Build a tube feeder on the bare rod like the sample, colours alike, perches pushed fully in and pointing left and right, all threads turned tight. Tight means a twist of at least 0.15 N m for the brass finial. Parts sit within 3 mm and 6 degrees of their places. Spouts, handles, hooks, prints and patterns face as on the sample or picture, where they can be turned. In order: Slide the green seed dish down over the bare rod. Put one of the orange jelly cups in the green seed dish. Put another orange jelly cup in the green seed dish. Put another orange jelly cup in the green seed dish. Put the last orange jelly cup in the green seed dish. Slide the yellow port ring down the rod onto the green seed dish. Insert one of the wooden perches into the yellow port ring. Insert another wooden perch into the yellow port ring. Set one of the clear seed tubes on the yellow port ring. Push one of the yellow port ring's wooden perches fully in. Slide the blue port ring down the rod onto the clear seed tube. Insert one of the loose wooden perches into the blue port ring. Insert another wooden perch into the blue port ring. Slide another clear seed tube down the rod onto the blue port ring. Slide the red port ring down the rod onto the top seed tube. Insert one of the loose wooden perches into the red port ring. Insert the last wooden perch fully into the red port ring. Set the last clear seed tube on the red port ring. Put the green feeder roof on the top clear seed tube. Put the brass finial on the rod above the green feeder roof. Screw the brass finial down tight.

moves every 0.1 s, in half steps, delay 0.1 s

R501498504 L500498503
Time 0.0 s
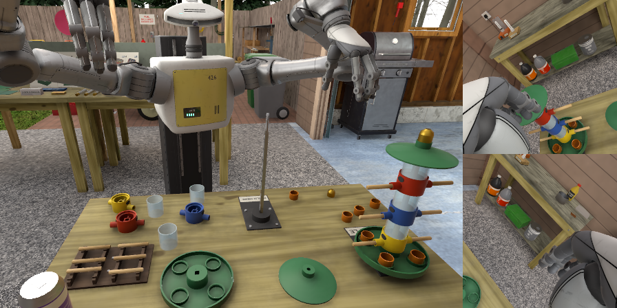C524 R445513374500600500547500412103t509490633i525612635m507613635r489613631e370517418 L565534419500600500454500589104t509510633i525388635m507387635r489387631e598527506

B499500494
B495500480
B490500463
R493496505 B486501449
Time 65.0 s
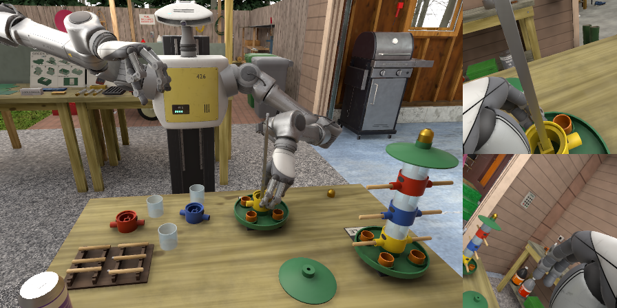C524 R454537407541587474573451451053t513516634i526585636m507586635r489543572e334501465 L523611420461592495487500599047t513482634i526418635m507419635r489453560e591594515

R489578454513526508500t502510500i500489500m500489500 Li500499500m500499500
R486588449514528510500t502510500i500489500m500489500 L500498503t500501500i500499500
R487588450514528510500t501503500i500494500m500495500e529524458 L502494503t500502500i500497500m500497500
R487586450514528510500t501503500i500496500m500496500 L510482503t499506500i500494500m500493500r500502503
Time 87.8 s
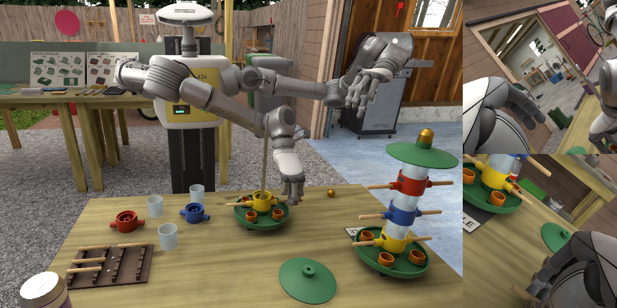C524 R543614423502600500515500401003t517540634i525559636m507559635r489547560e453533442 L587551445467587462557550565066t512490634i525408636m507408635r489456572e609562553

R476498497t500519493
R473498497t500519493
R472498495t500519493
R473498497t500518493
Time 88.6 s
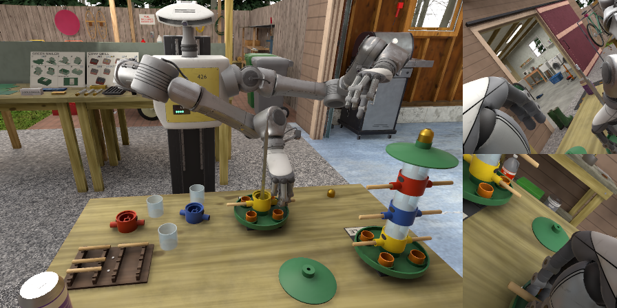C524 R537614422502600500515500401003t517540634i525559636m507560635r489547560e447532439 L587551445467587462557550565066t512490634i525408636m507408635r489456572e609562553

Rt500518493
Rt500518493
Rt500518493
Rt500518493
Rt500518494i498490496
Rt500518494
Rt500518493
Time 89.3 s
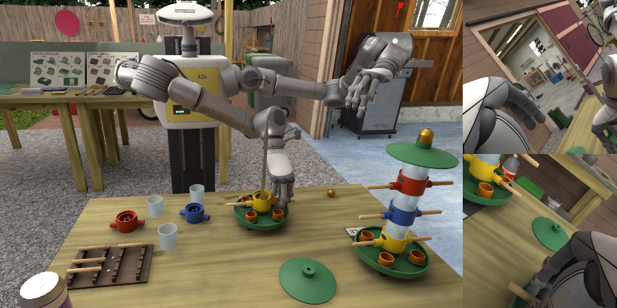C524 R537614422501600500515500401003t517540634i525559636m507560635r489547560e447532439 L587551445467587463557550565066t512490634i525408636m507408635r489456572e609562553

Rt500519493i499491496
Rt500519493
Rt500518493
Rt500518493i497491497m498490495
Rt500518493
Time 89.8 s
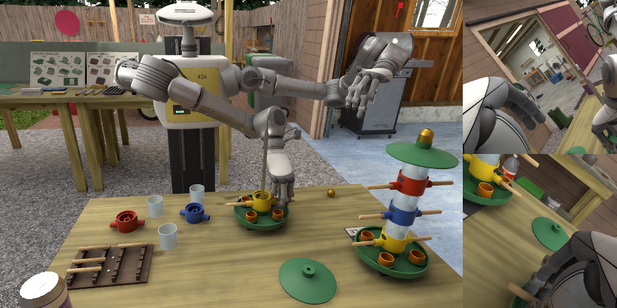C524 R537614422501600500515500401003t517540634i527559635m507560635r489547560e447532439 L587551445467587462557550565066t512490634i525408636m507408635r489456572e609562553

Rt500518494
Rt500518494i498490496
Rt500518494m500491495
Rt500518493
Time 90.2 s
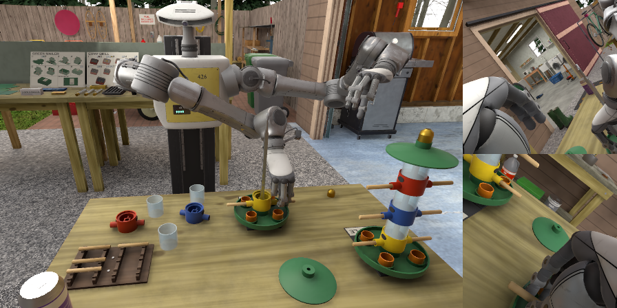C524 R537614422502600500515500401003t517540634i526560636m506560635r489547560e447532439 L587551445467587462557550565066t512490634i525408636m507408635r489456572e609562553

R494498502t500518493
R493498500t500518493
Rt500518493
Rt500511496i498494498m500494497
R496498501t500502500i500499500m500499500
Rt500499500i500501500m500501500
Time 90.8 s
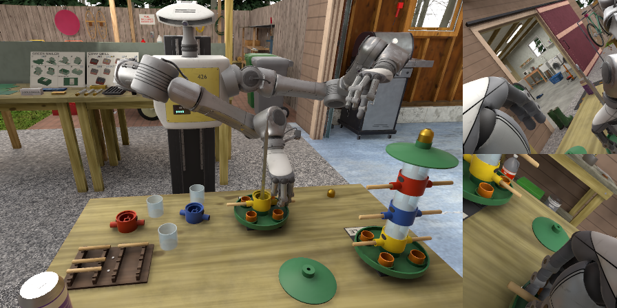C524 R537614422502600500515500401004t517540634i526560636m507560635r489547560e447532439 L587551445467587462557550565066t512490634i525408636m507408635r489456572e609562553

hold
Rt500500499i500501499m500501499
R498498501t500499500i500501500
Rt499496500i500504500m499504500
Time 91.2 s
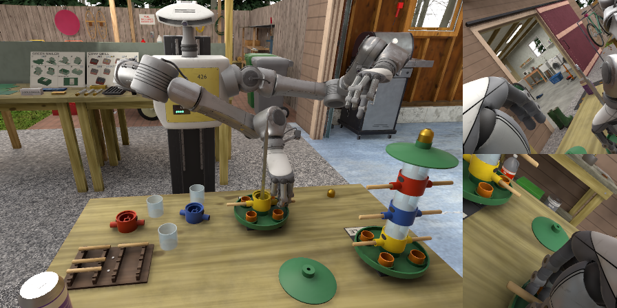C524 R536614422501600500515500401008t516538634i527562636m507562635r489547560e447532439 L587551445467587463557550565066t512490634i525408636m507408635r489456572e609562553

Rt499492500i500508500m499508500r500498504
Rt499494500i499507500m499508500r500497507
R498494501t500498500i499504500m500504500r500497507
R504480502m501500500r500499506
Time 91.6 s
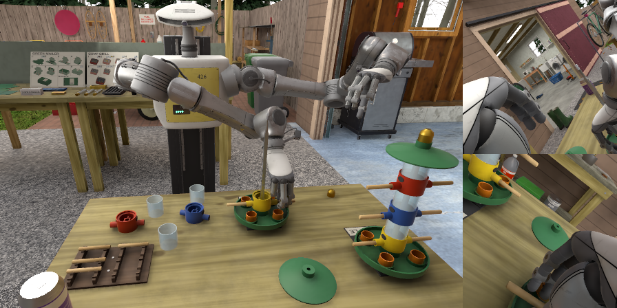C524 R536614422501600500514500401022t515531634i526569636m506570635r489544565e447532439 L587551445467587463557550565066t512490634i525408636m507408635r489456572e609562553

R509460506t500499500i500502500m501501500r500500504e510474510
R518442515500496500500t499495500i500505500m500505500
R520434528500494497500t499492500i500508500m500508500r500500502
R493450556504486492500t498490500i500510500m500510500
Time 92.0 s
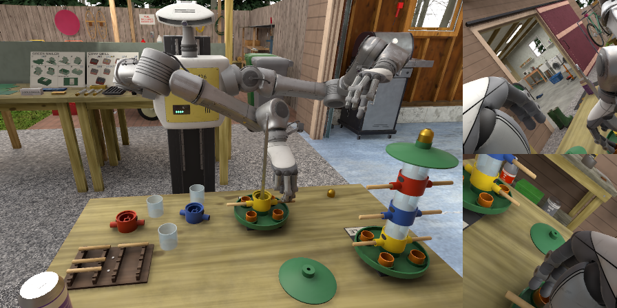C524 R540603425502600501517500401031t515527634i526575636m507575635r489543571e449525441 L587551445467587462557550565066t512490634i525408636m507408635r489456572e609562553

R460472579506478488500t498489500i500511500m500510500e447472476
R440484581508474487500t498489500i500511500m500510500
R434488576509474489500t499492500m500508500
R423492554509474489500
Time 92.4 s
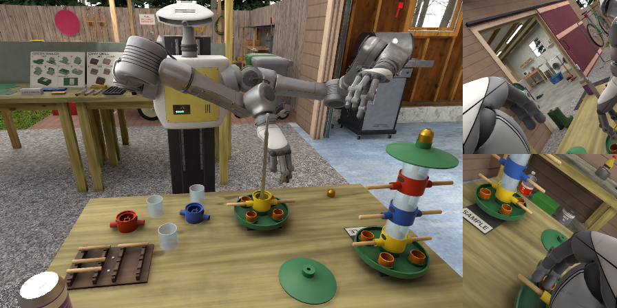C524 R530598442511599506534502406057t513514634i526588636m507588635r489543571e435520435 L587551445467587462557550565066t512490634i525408636m507408635r489456572e609562553

R410494529511474488500
R397500504511472488500e367514464
R391504488509472489500
R389512481509472489500
